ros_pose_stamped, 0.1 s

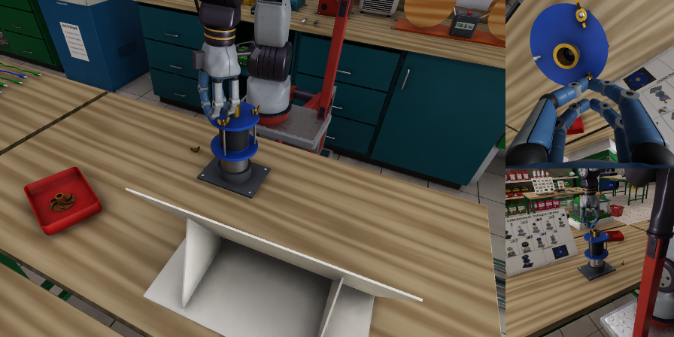R 734 52 240, 6 -4 -100, 56 83 0, 0, tips 19 -7 146, 18 5 144, -18 6 146, -18 -6 146. Base. Camera 1255 375 611, -68 -30 -66, -43 90 3
pose: {position: {x: 0.7343, y: 0.0524, z: 0.2396}, orientation: {x: 0.294, y: 0.955, z: -0.010, w: 0.036}}
gripper: {position: 0.0000}
thumb: {thumb_x: 0.0186, thumb_y: -0.0073, thumb_z: 0.1464}
index: {index_x: 0.0184, index_y: 0.0053, index_z: 0.1444}
middle: {middle_x: -0.0184, middle_y: 0.0058, middle_z: 0.1464}
ring: {ring_x: -0.0184, ring_y: -0.0063, ring_z: 0.1464}
base: {forward: 0.0000, left: 0.0000, turn_left: 0.000}

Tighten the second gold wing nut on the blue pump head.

pose: {position: {x: 0.7320, y: 0.0404, z: 0.2396}, orientation: {x: 0.397, y: 0.918, z: -0.004, w: 0.014}}
thumb: {thumb_x: 0.0186, thumb_y: -0.0047, thumb_z: 0.1452}
index: {index_x: 0.0184, index_y: 0.0053, index_z: 0.1449}
middle: {middle_x: -0.0184, middle_y: 0.0012, middle_z: 0.1443}
ring: {ring_x: -0.0184, ring_y: -0.0017, ring_z: 0.1443}
base: {forward: -0.0001, left: 0.0001, turn_left: 0.000}
